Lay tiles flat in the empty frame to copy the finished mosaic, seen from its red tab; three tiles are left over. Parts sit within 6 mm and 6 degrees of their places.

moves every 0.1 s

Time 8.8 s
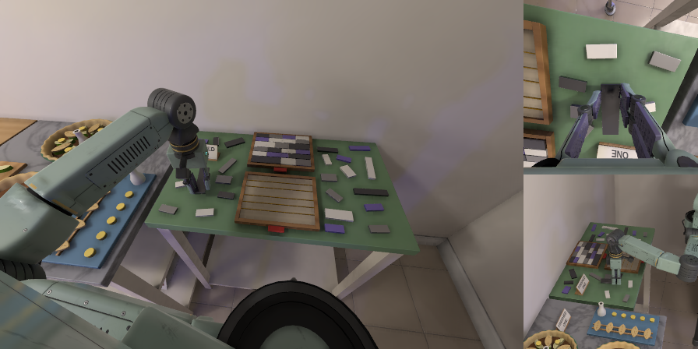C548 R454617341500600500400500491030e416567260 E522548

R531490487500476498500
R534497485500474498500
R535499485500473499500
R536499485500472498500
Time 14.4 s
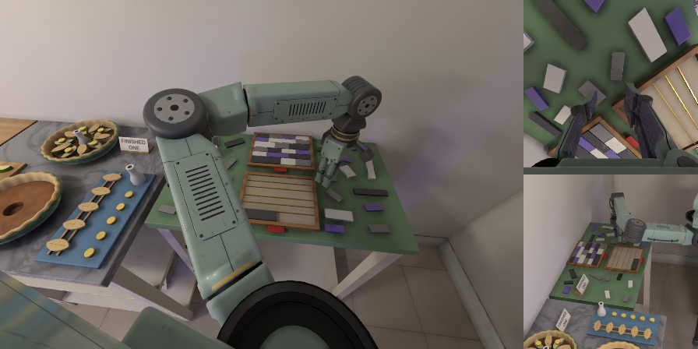C548 R551616351499600500425499434044e466553322 E522548

R544501529500521499500
R542503527501521499500
R532507521501518500500
R521510514501514500500
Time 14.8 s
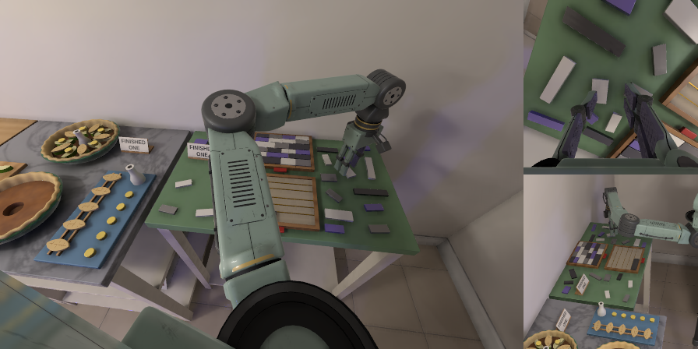C548 R568618362499600499409499459044e485558330 E522548

R510510508501508499500
R504508504501504499500
R501504501
hold
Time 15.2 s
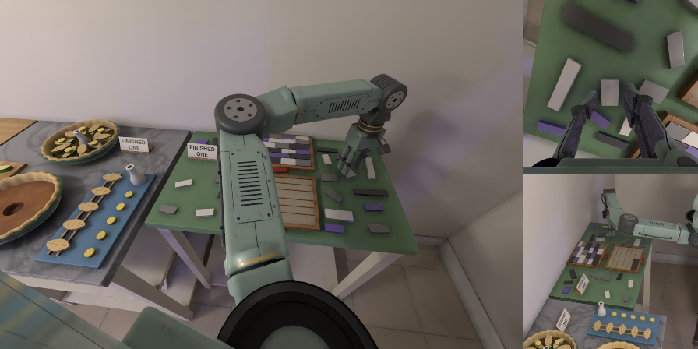C548 R571621364500600500406500466044e487560331 E522548

hold
hold
hold
R500507500
R501512501
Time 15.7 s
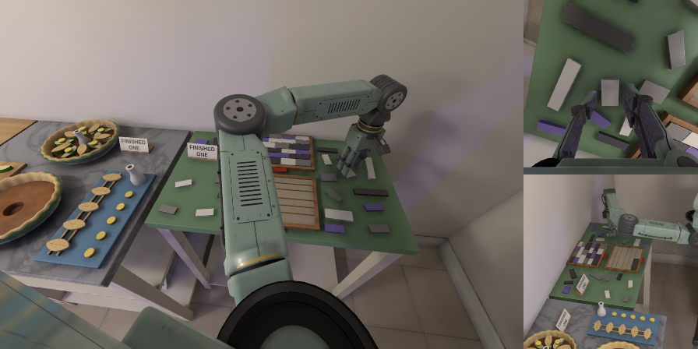C548 R571622365500600500406500466044e487561331 E522548

R501510501
R500505500500501500500
hold
hold
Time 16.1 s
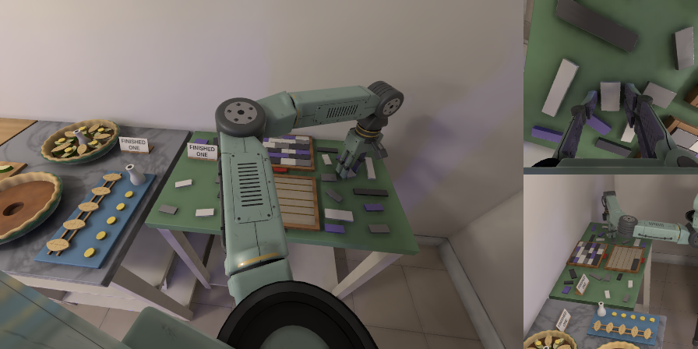C548 R571625365500600500406500467044e487562331 E522548

hold
R500500500500500500480
hold
hold
hold
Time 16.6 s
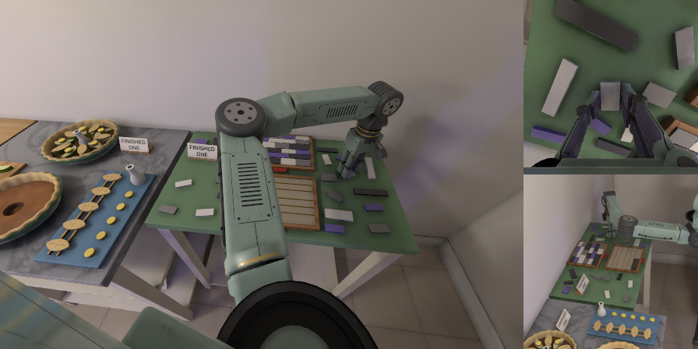C548 R571625365500600500406500467031e487562331 E522548

hold
hold
R500495500500500500493
R500486500500500500504
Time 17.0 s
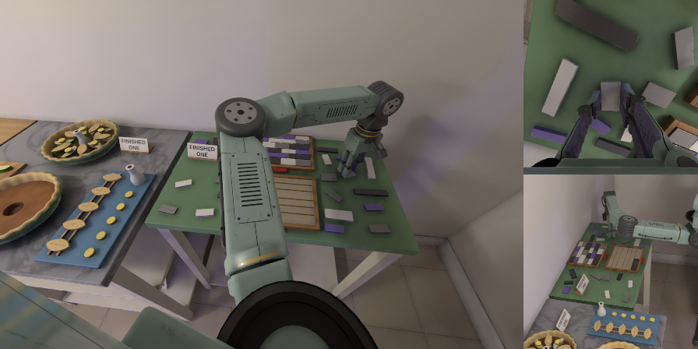C548 R571625365500600500406500467030e487562331 E522548

R494479496500496500500
R484477487500491500500
R474483479500486499500
R467491474500482499500
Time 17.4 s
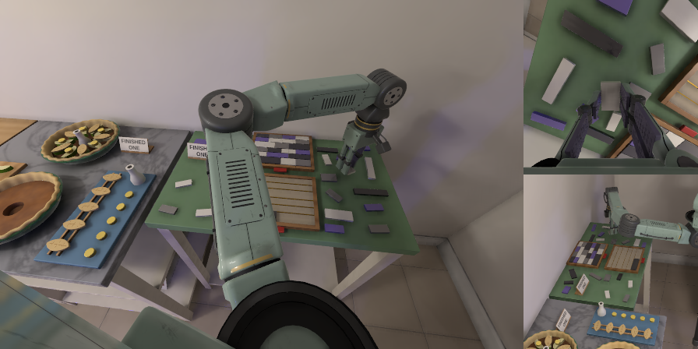C548 R565616360501600501410501456030e480556328 E522548

R463497471500480499500
R463499469500479499500
R462500469500479499500
R462501469500479499500
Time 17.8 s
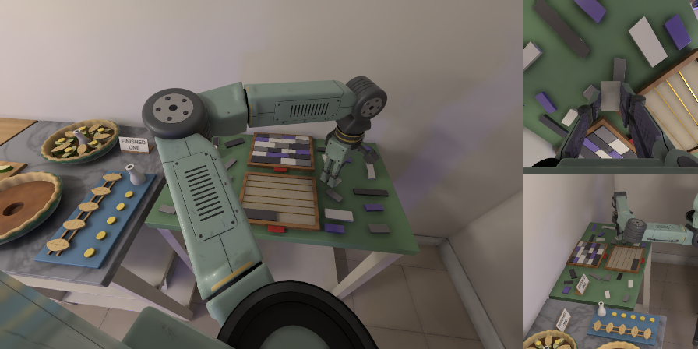C548 R549615347502600503428503430030e461552319 E522548

R462500470500480500500
R462500469500479500500
R462500469500479499500e463502468
R462500469500479499500e462510467
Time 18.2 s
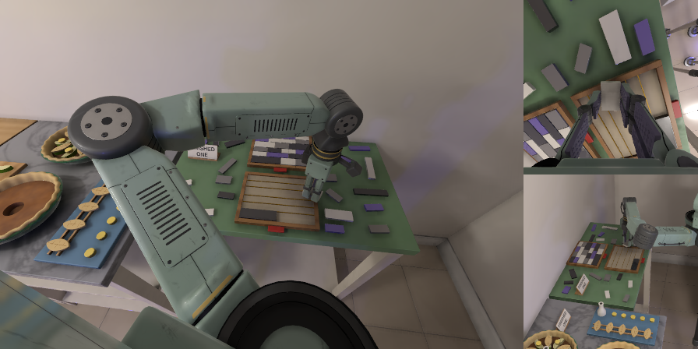C548 R533615334502600505453505412030e444550306 E522548

R463501471500479500500e466508466
R466502472500479500500
R473505477500482500500
R480508484500486500500
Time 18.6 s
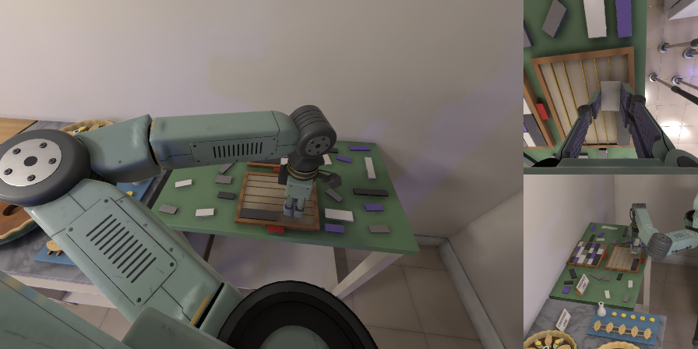C548 R518616322501600506481507402030e431552290 E522548

R488509491500492500500
R494508496500496500500
R498504499
R500501500
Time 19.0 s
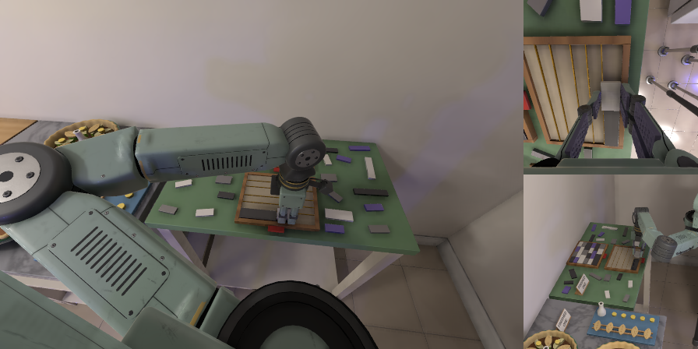C548 R515619319501600506489507401030e429553287 E522548

hold
hold
R501503500
R501506500500499501500
R500506499499499501500
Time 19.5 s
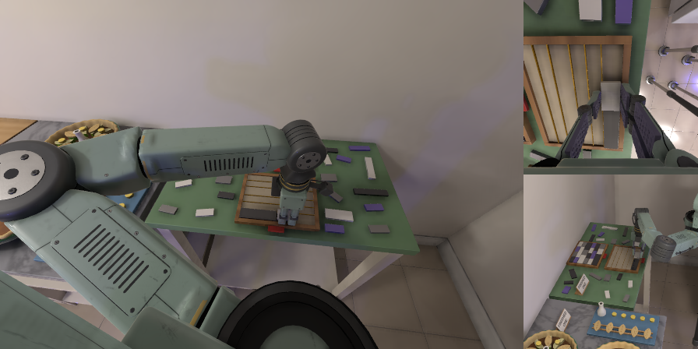C548 R515621319500600506490506401030e429553287 E522548

R499504499498500500500
R499502500496500500500
R499502501495500501500
R500501501496500501500
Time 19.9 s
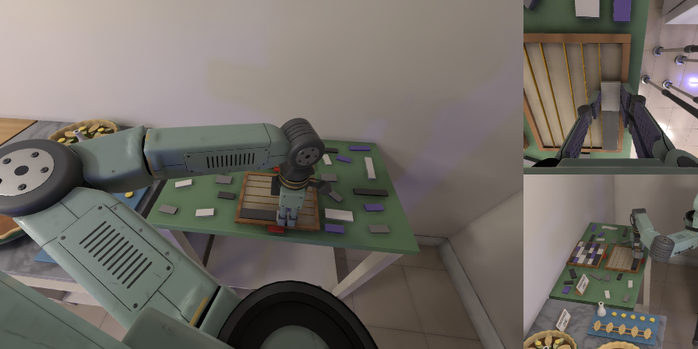C548 R515622319500600500489500401030e430554289 E522548

R500501500499500500500
hold
hold
R500501500500500500510
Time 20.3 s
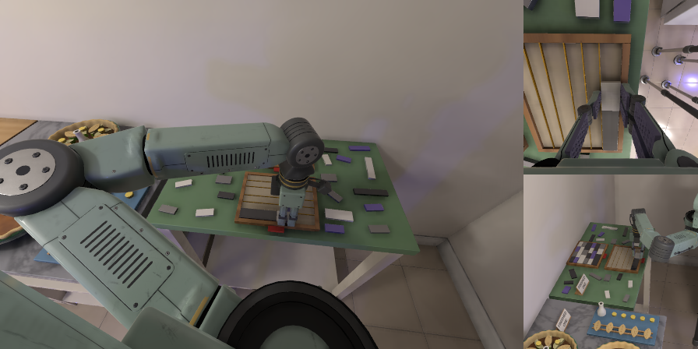C548 R515622319500600500489500401030e430554289 E522548

R500501500500500500507
hold
hold
R500497500
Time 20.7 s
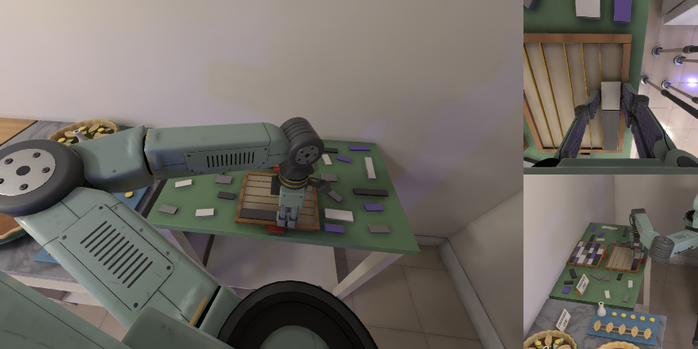C548 R515622319500600500489500401037e430554289 E522548

R500489500
R506486507500500501507
R518489518
R529494529500499500500
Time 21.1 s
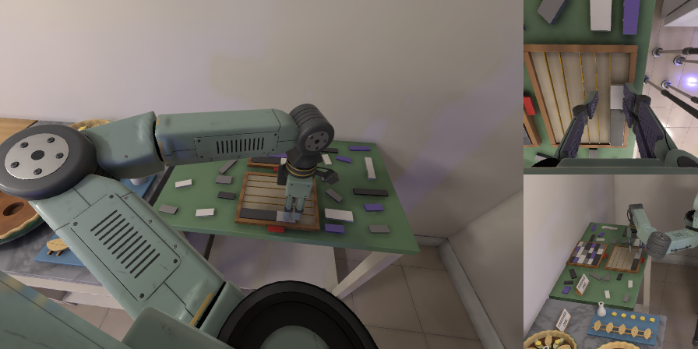C548 R520617325499600500490500401044e433551293 E522548

R534498534
R535499535
R537500536500499499500
R537500536
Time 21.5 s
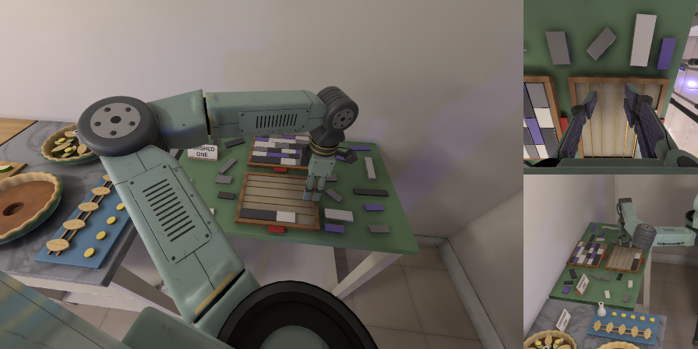C548 R535617340500600499491499400044e448550309 E522548

R536500536501499500500
R535501534501499500500
R533503532501498500500
R525507526
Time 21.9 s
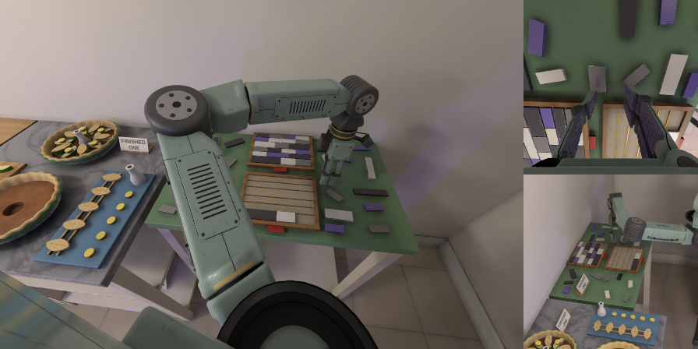C548 R550617354499600499493499400044e464552320 E522548

R517510518
R509511510501500499500
R503508504
R501504501
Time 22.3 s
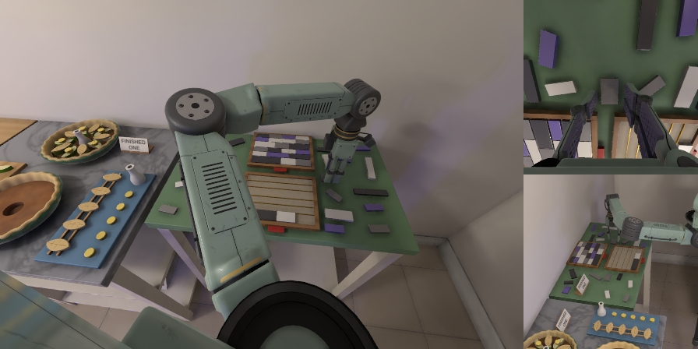C548 R553621357500600500493500400044e470554324 E522548

hold
hold
hold
hold
R501506501500499500500
